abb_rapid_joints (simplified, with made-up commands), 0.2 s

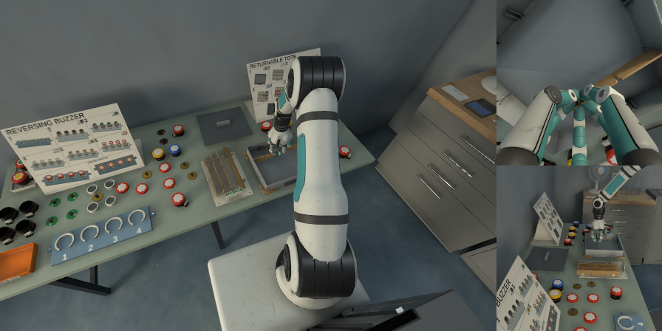R joints 19 51 91 -2 40 -20, 597 -190 858, -4 -1 -100, 100 4 -4, 9, tips 0 -11 146, 12 -5 146, 8 11 146, -7 11 146, -12 -5 146. Torso joints 752. Base. Camera 12 162 1687, 54 -19 -82, -33 -95 0
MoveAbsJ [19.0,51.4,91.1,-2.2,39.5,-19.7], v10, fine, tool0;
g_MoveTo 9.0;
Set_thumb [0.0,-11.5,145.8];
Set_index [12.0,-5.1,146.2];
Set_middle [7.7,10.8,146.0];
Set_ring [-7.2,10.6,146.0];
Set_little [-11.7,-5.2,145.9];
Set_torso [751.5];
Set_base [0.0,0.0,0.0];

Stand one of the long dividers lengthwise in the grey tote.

MoveAbsJ [19.0,51.5,91.1,-2.1,39.5,-19.8], v10, fine, tool0;
g_MoveTo 0.0;
Set_thumb [0.0,-9.7,145.2];
Set_index [8.3,-3.1,143.7];
Set_middle [5.6,6.9,143.8];
Set_ring [-5.3,6.9,144.0];
Set_little [-8.6,-3.1,143.7];
